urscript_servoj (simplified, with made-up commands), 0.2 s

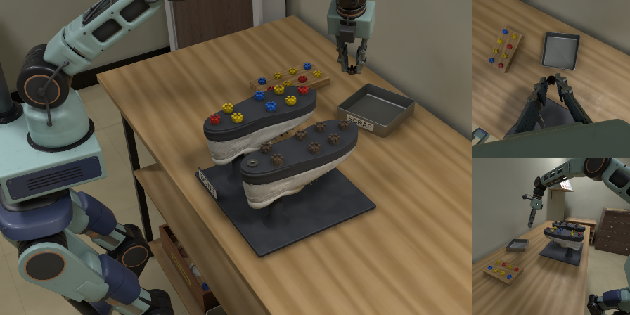R joints 18 50 5 53 15 70 -68, 711 -99 217, 21 26 -94, 76 -65 -1, 22. Torso joints 341. Base. Camera -14 -1314 1044, 26 74 -62, 93 -37 -6
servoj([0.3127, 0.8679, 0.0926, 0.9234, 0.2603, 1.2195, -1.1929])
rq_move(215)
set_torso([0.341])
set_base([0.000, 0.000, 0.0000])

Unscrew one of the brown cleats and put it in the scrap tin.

servoj([0.2676, 0.9433, 0.0877, 0.8906, 0.2914, 1.1021, -1.0828])
rq_move(255)
set_base([0.000, 0.000, 0.0001])
